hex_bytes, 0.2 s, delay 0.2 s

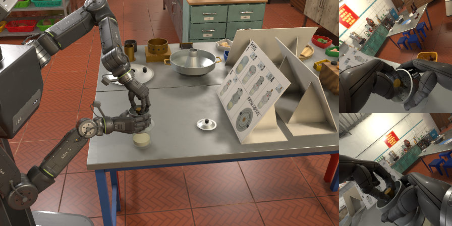R -114 695 1053, 52 12 85, 85 0 -52, 72, tips 13 -4 104, 17 81 105, 3 81 105, -10 81 102, -23 78 90. L -114 675 1055, -1 100 2, -92 -2 40, 14, tips 12 -25 104, 21 -51 106, 6 -52 105, -8 -34 48, -18 -34 44. Base. Camera 836, 0 55 84, 100 0 0

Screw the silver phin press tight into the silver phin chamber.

80080080080080080049A8008008008008008008008008008008008008008008007F17F57F87FE7E7CB7FEA800800800800800800800800800800800800800800800800800800
